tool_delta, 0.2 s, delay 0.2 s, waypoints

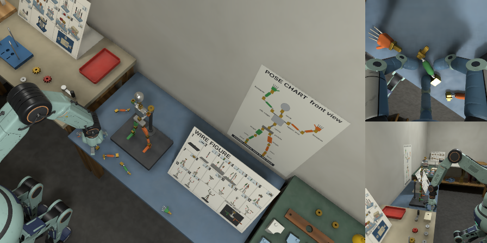R -274 1531 621, -8 100 5, 90 10 -43, 29, tips 0 -23 133, 20 11 133, -20 11 133. Base. Camera 2192, 8 89 44, 100 -9 0

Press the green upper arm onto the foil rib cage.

R501499499500500500484t500508500i493496500m508496500 B501500500
